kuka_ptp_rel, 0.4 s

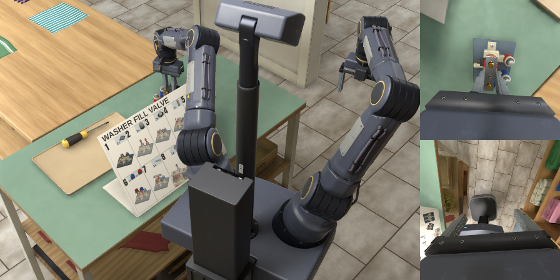R joints -14 14 11 86 -21 89 27, 418 -152 364, 0 0 -100, 0 -100 0, 110. L joints 15 51 -55 65 31 65 126, 454 584 93, 0 0 -100, -11 99 0, 23. Torso joints 585. Base. Camera -909 -441 1383, 62 39 -68, 51 -86 -2

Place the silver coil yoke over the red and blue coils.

L: GRIP(38.5)
